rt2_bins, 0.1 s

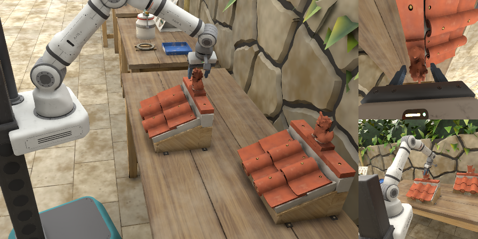R 635 -176 273, 13 38 -91, -95 33 0, 64. Base. Camera -157 -1269 880, 46 71 -53, 85 -52 4

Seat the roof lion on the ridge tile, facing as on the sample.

0 128 128 140 128 128 128 107 128 128 128
